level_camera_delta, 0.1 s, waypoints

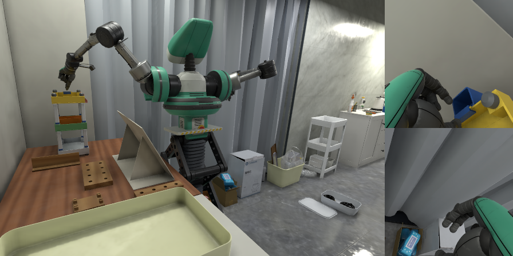R 300 183 1704, 0 100 1, -11 -1 99, 36, tips 15 21 124, 24 73 126, 6 73 126, -10 40 66, -21 39 60. L -758 108 1296, -33 94 -3, 56 17 -81, 14, tips 15 -26 124, 15 -68 126, 6 -43 74, -10 -40 66, -22 -39 59. Base. Camera 479, 1 25 97, 100 -4 0

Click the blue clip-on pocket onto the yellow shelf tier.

R500499499499500500499t500500500i501500500r500500500l500500500 L532445500500511500501t500501500i500499500m500500500r500501499l500500500 B500500500
